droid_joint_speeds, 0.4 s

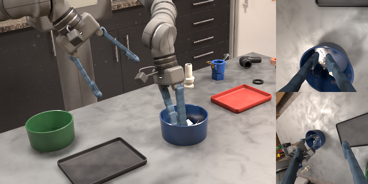R joints 85 39 -76 70 -102 86 -164, 699 -188 1040, 22 51 -83, -16 -82 -54, 110. L joints 74 -5 -76 37 83 -88 -27, 731 -18 856, 29 0 -96, -95 10 -29, 17. Camera 1473 -610 1380, -78 48 -41, 56 83 -7

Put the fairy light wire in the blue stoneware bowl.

[0.00, 0.00, 0.00, 0.00, 0.00, 0.00, 0.00, 0.11, 0.06, 0.09, -0.04, 0.21, 0.12, -0.13, 0.16, 0.86]
